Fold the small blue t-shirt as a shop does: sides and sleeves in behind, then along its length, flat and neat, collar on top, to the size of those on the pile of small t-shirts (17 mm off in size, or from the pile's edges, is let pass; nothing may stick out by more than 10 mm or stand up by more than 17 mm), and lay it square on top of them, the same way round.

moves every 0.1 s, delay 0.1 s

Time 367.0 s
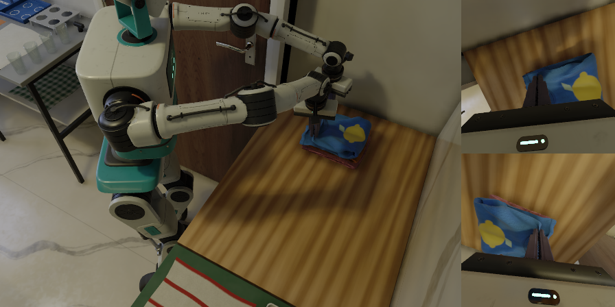C550 R569736470517597517406511531003e512643406 L585736498512599507578495438003e507654517

R494499502500501500500 L496500502
R494500502 L497500503
R494500502e500498499 L497500503e500494504
R495500502e500497502 L497500503501500501500
R495500502 L497500503
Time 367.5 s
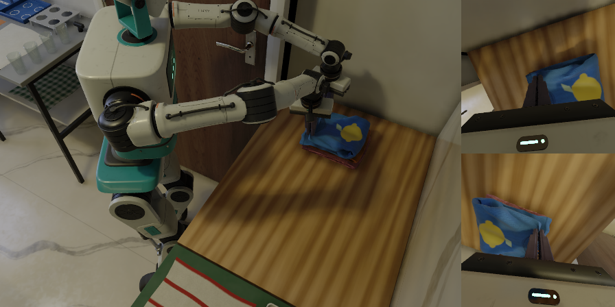C550 R566735472517597516406511532003e512641406 L583735499511599508579497438003e507652520

R496500502 L497501502
hold
R499501500
R499501500
hold
hold
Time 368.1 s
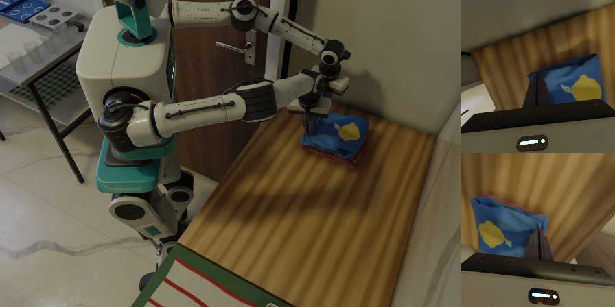C550 R565736472517597516406511532003e512640406 L583735500510599509579498438003e507651521

R500501500 L500502501
R499503500 L499504501500499499500
R499504500 L499504501
R499504500 L500503501
R500503500 L500503501
R500503500 L500504500
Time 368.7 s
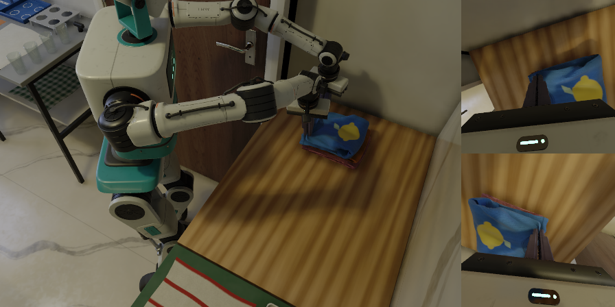C550 R564737472517597516406511532003e512641407 L582737501511599509579497439003e507651522

R500504499 L500504501
R500504499499500500510 L500504501500500500511
R501502499 L501503500
R502501499500500500514 L501502499500500500515
R503500499 L502501498
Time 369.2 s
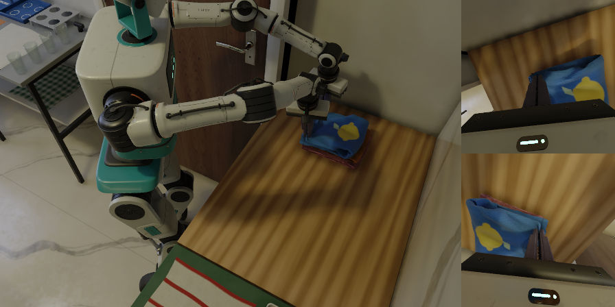C550 R565739472517597516406511532003e512642407 L582738501511599509579497439003e507653521

R503500499500500500518 L503501498500500500515
R503500499 L503500497
R503499499500500500504 L503500497500500499504
R503499499 L502500498
R503500500 L502500498
